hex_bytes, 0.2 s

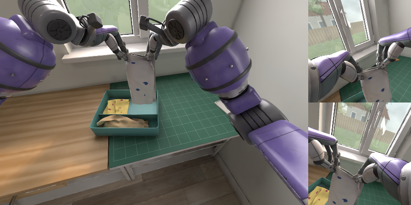R -19 185 434, -34 90 27, -6 -31 95, 0, tips 14 39 126, 19 53 126, 4 53 126, -13 47 122. L -106 181 424, 39 88 25, -8 31 -95, 0, tips 15 -40 125, 22 -51 126, 6 -51 127, -13 -47 121. Base. Head 2 45. Camera 514, 0 71 71, 100 0 0

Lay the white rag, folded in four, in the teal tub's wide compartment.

8397958B88007F0801FFF80080080080080080080080080080080080077388A861800800800FFF800800800800800800800800800800800800800800800800800
